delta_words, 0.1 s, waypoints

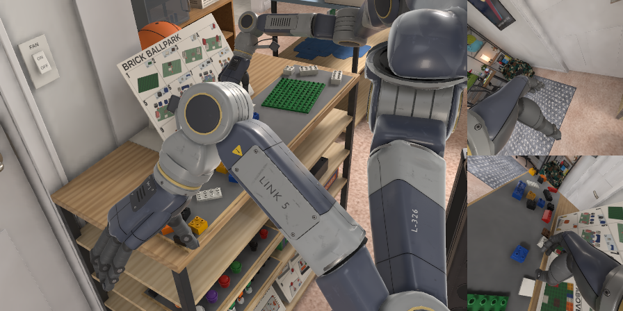R -46 697 1196, 1 100 0, -64 1 -77, 39, tips 15 20 124, 24 74 125, 7 74 125, -10 40 66, -21 39 60. L -154 459 395, 0 100 0, 95 0 31, 96, tips 15 12 123, 21 -106 124, 4 -106 125, -13 -107 122, -28 -104 102. Base. Camera 755, -5 60 80, 100 9 0

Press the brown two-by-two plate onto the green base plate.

R right 0 open 1t500500500i500500500m499500500r500500500l500500500 L right 0 B500500500
